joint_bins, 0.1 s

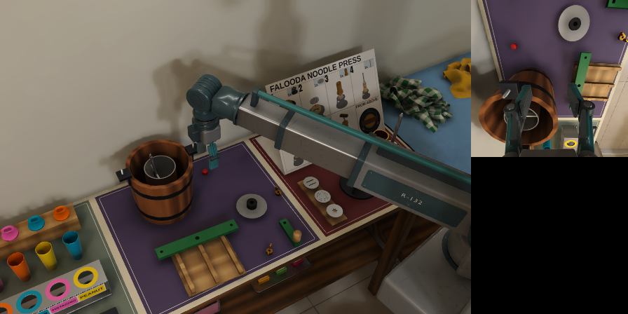R joints -23 95 166 89 0 -95 122, 705 279 219, 0 -1 -100, -99 15 0, 56. Torso joints 669. Base. Camera -62 837 1234, 52 -44 -73, -64 -77 1

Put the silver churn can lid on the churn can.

130 123 122 122 128 133 127 150 128 128 128 128
